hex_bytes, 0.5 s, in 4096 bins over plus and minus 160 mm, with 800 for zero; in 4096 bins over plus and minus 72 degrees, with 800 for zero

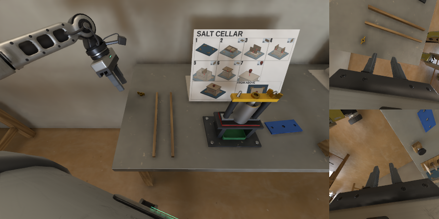R 377 227 63, 30 94 -16, 48 0 88, 29. L -164 367 411, 36 92 -14, 1 -15 -99, 40. Base. Head 20 52. Camera 510, 0 79 62, 100 0 0

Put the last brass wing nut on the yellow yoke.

800800800800800800BCB99561F9548176E48F3A2B800800800800800
